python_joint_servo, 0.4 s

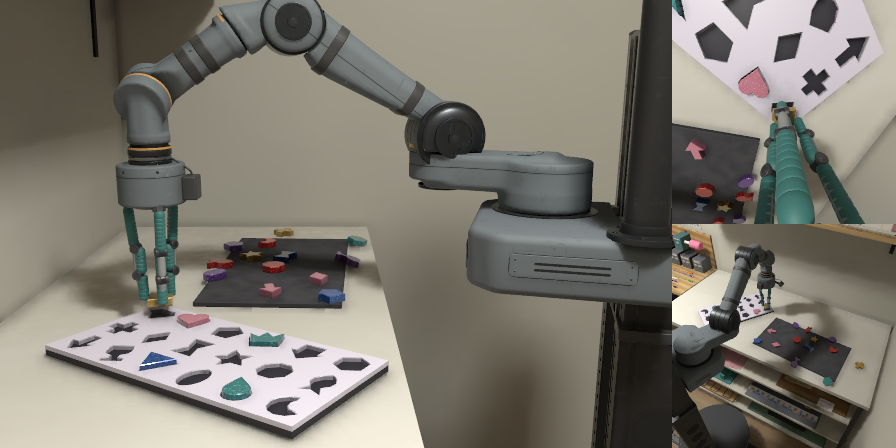R joints 8 -33 48 76 -18 66 -156, 621 161 874, -1 0 -100, 30 95 -1, 30. Torso joints 730. Base. Camera 73 1086 1197, 27 -94 -20, -96 -28 0
arm.servo_j([0.144, -0.568, 0.840, 1.334, -0.313, 1.149, -2.723])
arm.gripper.move(0.030)
torso.move(0.730)
base.move(0.000, 0.000, 0.000)

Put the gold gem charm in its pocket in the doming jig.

arm.servo_j([0.147, -0.571, 0.844, 1.338, -0.308, 1.138, -2.719])
arm.gripper.move(0.021)
